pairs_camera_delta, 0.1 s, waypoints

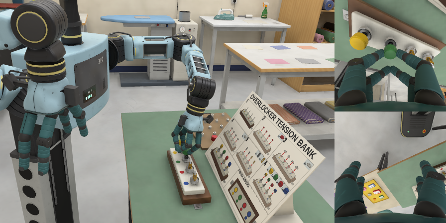R -205 62 565, -5 90 44, 28 -41 87, 112, tips 19 -66 131, 19 66 131, -19 66 131, -19 -66 131. L 53 127 1027, -27 92 30, 54 40 -74, 18, tips 19 17 130, 19 -17 131, -19 -5 127, -19 6 127. Base. Camera 660, 5 -90 -44

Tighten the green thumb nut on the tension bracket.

R: position x=+0 y=-1 z=+1 rotation rx=-0.1 ry=+0.0 rz=+0.0 | L: position x=-2 y=-7 z=+13 rotation rx=-2.7 ry=+44.8 rz=+21.7 grip=-14 thumb thumb_x=+0 thumb_y=-21 thumb_z=-9 index index_x=+0 index_y=+31 index_z=-17 middle middle_x=+0 middle_y=+17 middle_z=-10 ring ring_x=+0 ring_y=-17 ring_z=-10 | base forward=+0 left=+0 turn_left=+0.0
